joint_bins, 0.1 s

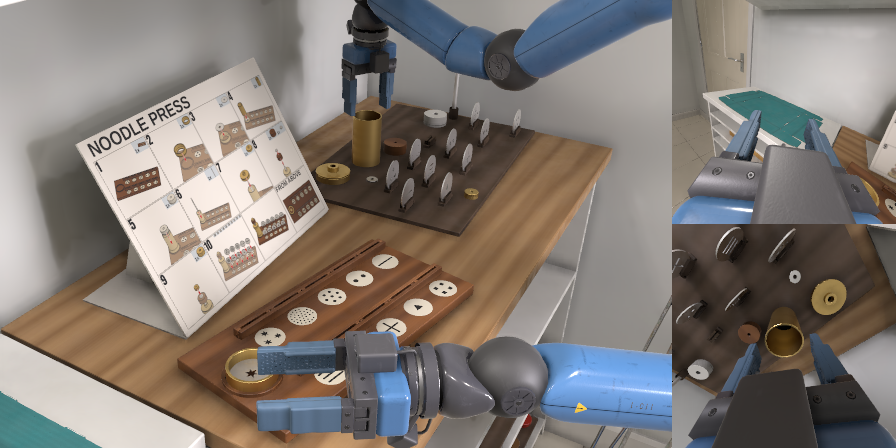R joints 34 44 63 0 -107 -165, 571 -547 131, 0 0 -100, 75 66 0, 71. L joints 15 -18 117 -4 -10 4, 533 336 191, 96 26 0, 26 -96 0, 63. Torso joints 727. Base. Camera 384 842 670, 15 -85 -50, -98 -18 1

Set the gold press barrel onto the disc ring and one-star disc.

128 128 128 128 128 128 194 128 128 128 129 128 127 171 128 128 128 128
